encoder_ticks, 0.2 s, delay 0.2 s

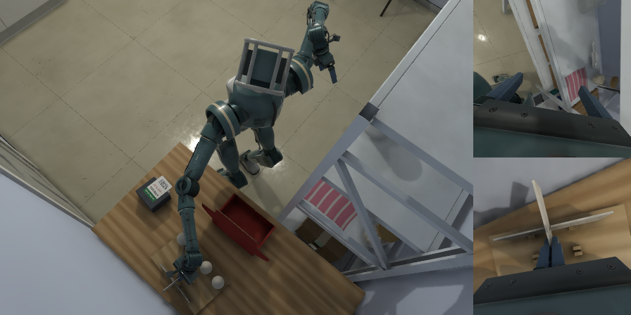R joints 55 60 -35 45 41 -81 61, 467 -719 48, 5 -41 -91, -100 -8 -1, 2. L joints 56 133 25 135 146 -100 117, 155 284 403, 51 19 -84, 84 -31 44, 110. Torso joints 371. Base. Camera 624 -672 1671, -27 28 -92, 59 81 7
2675,2735,1650,2555,2514,1121,2744,2,2683,3556,2328,3579,3713,908,3378,110,371,0,0,2048

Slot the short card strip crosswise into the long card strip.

2677,2740,1654,2568,2518,1105,2746,0,2682,3556,2329,3579,3713,909,3378,110,371,0,0,2048
